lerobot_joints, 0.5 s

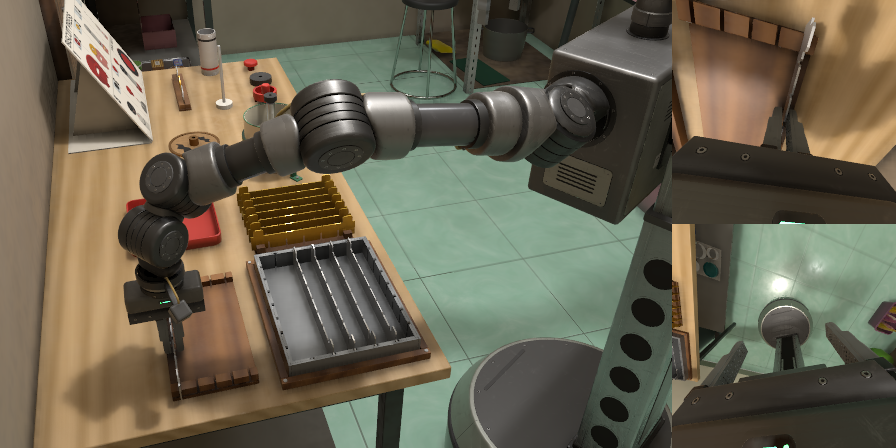R joints 161 8 -124 113 -39 57 -160, 380 -72 333, 0 0 -100, 0 -100 0, 110. L joints -54 116 -1 52 -47 46 53, 372 806 26, 0 0 -100, 52 86 0, 8. Torso joints 599. Camera -356 1223 826, 55 -60 -58, -73 -68 0
{"right_j1.pos": 161.0, "right_j2.pos": 8.1, "right_j3.pos": -124.1, "right_j4.pos": 112.6, "right_j5.pos": -39.0, "right_j6.pos": 56.9, "right_j7.pos": -160.4, "right_grip.pos": 100, "left_j1.pos": -53.8, "left_j2.pos": 116.4, "left_j3.pos": -1.3, "left_j4.pos": 51.7, "left_j5.pos": -46.8, "left_j6.pos": 45.7, "left_j7.pos": 52.8, "left_grip.pos": 7, "t1.pos": 599.1}

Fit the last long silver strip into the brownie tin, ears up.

{"right_j1.pos": 161.1, "right_j2.pos": 8.3, "right_j3.pos": -124.1, "right_j4.pos": 112.8, "right_j5.pos": -39.0, "right_j6.pos": 56.8, "right_j7.pos": -160.4, "right_grip.pos": 100, "left_j1.pos": -48.8, "left_j2.pos": 117.4, "left_j3.pos": -4.0, "left_j4.pos": 52.7, "left_j5.pos": -50.0, "left_j6.pos": 46.3, "left_j7.pos": 51.0, "left_grip.pos": 0, "t1.pos": 599.2}
